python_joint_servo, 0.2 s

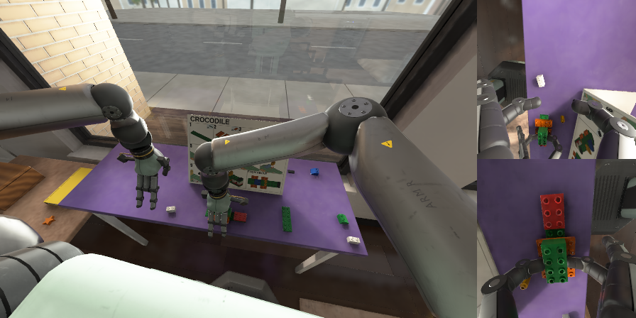R joints 99 -13 -109 95 -69 7 14, 375 135 29, 0 -1 -100, -100 -7 0, 27, tips 0 -24 128, 23 78 145, 0 20 130, -23 87 141. L joints 127 71 -124 128 -84 10 -32, 395 361 132, 0 1 -100, 100 6 0, 43, tips 0 31 129, 23 -100 132, 0 -30 131, -23 -99 132. Torso joints 594. Base. Camera 132 20 610, 66 14 -74, 21 -98 0
right.servo_j([1.731, -0.234, -1.909, 1.650, -1.198, 0.123, 0.244])
right.gripper.move(0.027)
right.move_thumb(0.000, -0.024, 0.128)
right.move_index(0.023, 0.078, 0.145)
right.move_middle(0.000, 0.020, 0.130)
right.move_ring(-0.023, 0.087, 0.141)
left.servo_j([2.219, 1.235, -2.170, 2.242, -1.469, 0.166, -0.555])
left.gripper.move(0.043)
left.move_thumb(0.000, 0.031, 0.129)
left.move_index(0.023, -0.100, 0.132)
left.move_middle(0.000, -0.030, 0.131)
left.move_ring(-0.023, -0.099, 0.132)
torso.move(0.594)
base.move(0.000, 0.000, 0.000)

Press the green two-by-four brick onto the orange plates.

right.servo_j([1.731, -0.232, -1.909, 1.653, -1.197, 0.121, 0.246])
right.gripper.move(0.012)
right.move_thumb(0.000, -0.019, 0.126)
right.move_middle(0.000, 0.013, 0.128)
right.move_ring(-0.023, 0.089, 0.140)
left.servo_j([2.219, 1.236, -2.170, 2.241, -1.469, 0.166, -0.556])
left.move_index(0.023, -0.103, 0.128)
left.move_ring(-0.023, -0.103, 0.128)
